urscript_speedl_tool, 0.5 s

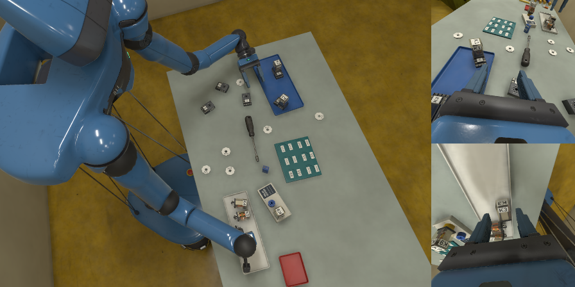R -26 1417 217, -8 96 25, -95 0 -30, 54. L 65 1391 931, 33 47 -82, -93 3 -36, 64. Base. Camera 2294, -8 91 41, 100 9 0

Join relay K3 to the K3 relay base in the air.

speedl(in_tool([0.000, 0.000, 0.000, 0.00, 0.00, 0.00]), a=5) # right
rq_move(109) # right
speedl(in_tool([-0.072, 0.078, -0.027, -0.40, -0.20, 0.19]), a=5) # left
rq_move(81) # left
set_base([0.000, 0.000, 0.000])
